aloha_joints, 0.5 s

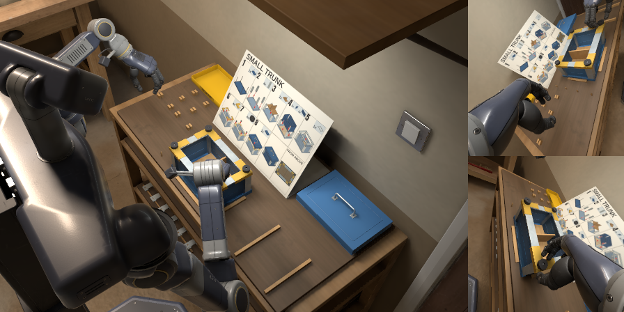R joints 20 30 -67 111 25 -83 10, 388 47 140, 1 0 -100, 65 76 0, 34, tips 15 22 124, 24 72 125, 6 71 125, -10 40 66, -21 39 60. L joints 92 72 -73 84 99 -81 -52, 417 453 220, -1 -1 -100, -76 65 0, 34, tips 15 -22 124, 24 -72 126, 6 -71 125, -10 -40 66, -22 -39 60. Torso joints 657. Base. Camera -33 -646 1222, 38 53 -76, 81 -59 0
[1.601, 1.253, -1.276, 1.471, 1.728, -1.419, -0.903, 0.36, 0.015, -0.022, 0.124, 0.024, -0.072, 0.126, 0.006, -0.071, 0.125, -0.010, -0.040, 0.066, -0.022, -0.039, 0.060, 0.352, 0.528, -1.171, 1.938, 0.439, -1.447, 0.168, 0.36, 0.015, 0.022, 0.124, 0.024, 0.072, 0.125, 0.006, 0.071, 0.125, -0.010, 0.040, 0.066, -0.021, 0.039, 0.060, 0.657, 0.000, 0.000, 0.000]

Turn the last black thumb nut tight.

[1.601, 1.253, -1.276, 1.471, 1.727, -1.419, -0.903, 0.36, 0.016, -0.022, 0.124, 0.024, -0.072, 0.125, 0.006, -0.071, 0.125, -0.010, -0.040, 0.066, -0.021, -0.039, 0.060, 0.341, 0.534, -1.168, 1.931, 0.443, -1.453, 0.172, 0.28, 0.015, 0.026, 0.124, 0.024, 0.068, 0.125, 0.006, 0.067, 0.125, -0.010, 0.040, 0.066, -0.021, 0.039, 0.059, 0.657, 0.000, 0.000, 0.000]
